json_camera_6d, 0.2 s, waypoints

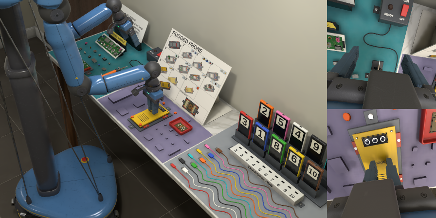R -47 2 2149, 0 76 64, 60 51 -61, 22. L -166 -353 2383, 32 64 70, 60 43 -67, 94. Base. Camera 2235, 0 -76 -65
{"right": {"position": [-0.047, 0.002, 2.149], "rotation": [0.797, -0.387, 0.463, 0.604, 0.515, -0.609], "gripper": 0.022}, "left": {"position": [-0.166, -0.353, 2.383], "rotation": [0.730, -0.636, 0.251, 0.604, 0.428, -0.673], "gripper": 0.094}, "base": [0.000, 0.000, 0.000]}

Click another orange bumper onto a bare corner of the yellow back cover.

{"right": {"position": [0.006, -0.008, 2.160], "rotation": [0.798, -0.389, 0.461, 0.603, 0.514, -0.610], "gripper": 0.022}, "left": {"position": [-0.166, -0.353, 2.383], "rotation": [0.730, -0.636, 0.251, 0.604, 0.428, -0.673], "gripper": 0.094}, "base": [0.000, 0.000, 0.000]}
